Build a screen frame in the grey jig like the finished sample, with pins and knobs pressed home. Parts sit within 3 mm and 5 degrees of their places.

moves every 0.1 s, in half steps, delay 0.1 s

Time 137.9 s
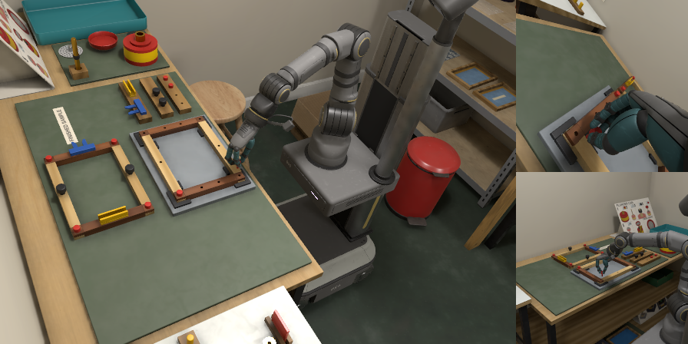C545 R515727478501600500426501433006t513529604i520546605m505550605e587670553

R503508493500498500500
R501502498
hold
hold
R500504500499500502500
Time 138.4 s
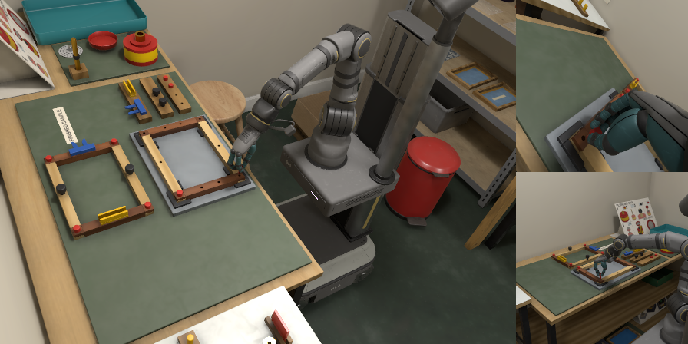C545 R516728477501600500426500433007t513528604i519545605m505550605e587670552

R500510500498500506500
R501516498
R500518500
R498514499
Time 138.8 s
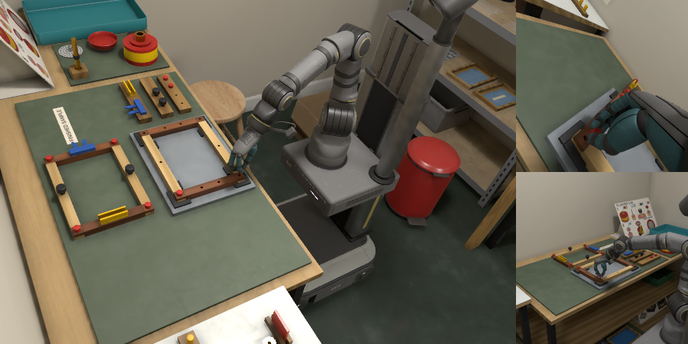C545 R516729476498600499426498433007t513528604i519545605m505550605e587670553

hold
hold
hold
hold
Rt499512497
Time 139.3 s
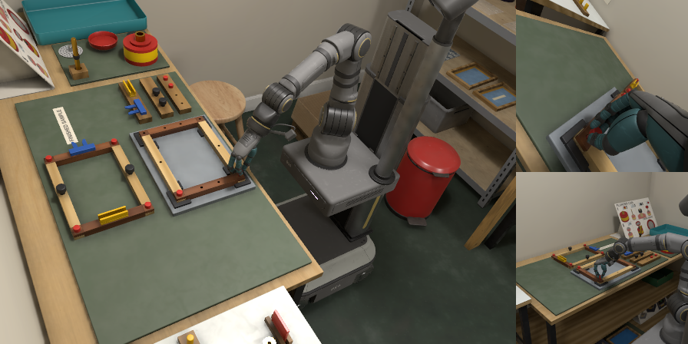C545 R516731476498600499426498433007t513528604i519545605m505550605e587670552

hold
R500506500
R500510500
R499514502
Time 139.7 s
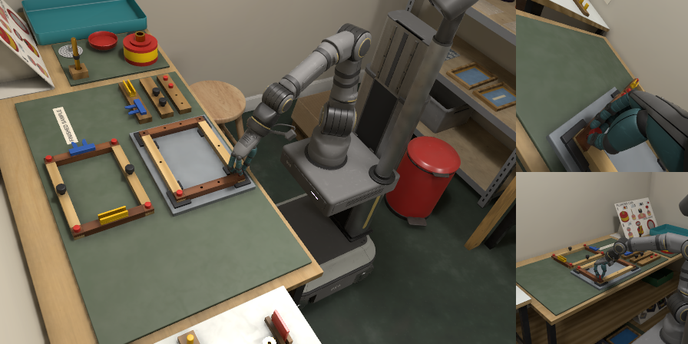C545 R516731476498600499426498433007t512528605i519545605m505550605e587670552

R497514501
hold
hold
Rt500514495m500490496
Rt500516494i500496499m500490495
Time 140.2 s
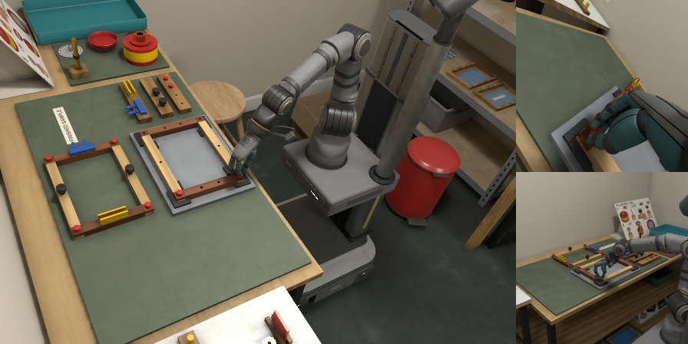C545 R516732476498600499426498433007t512528605i519545605m505549605e587670552

Rt500518493i499495498m500489495
Rm500488494
Rt500513496i499496499m500491496
R498502499t500505499i500499500m499497499
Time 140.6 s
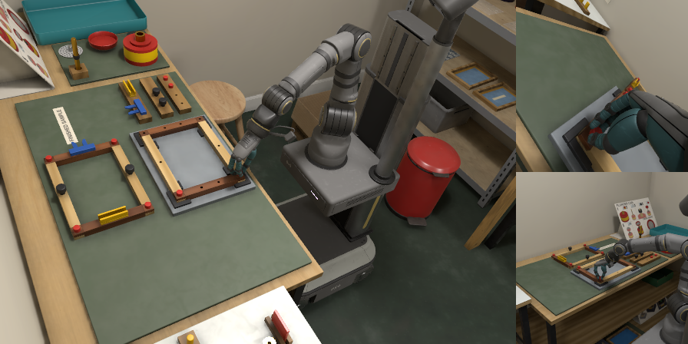C545 R516732476498600499426498433006t512528604i520545605m506550605e587670552

R500498500t500499500i500501500m499500500
Rt500499500i500502500m499501500
Rt500498500i500503500m500502500
Rt500498500i500503500m500503500
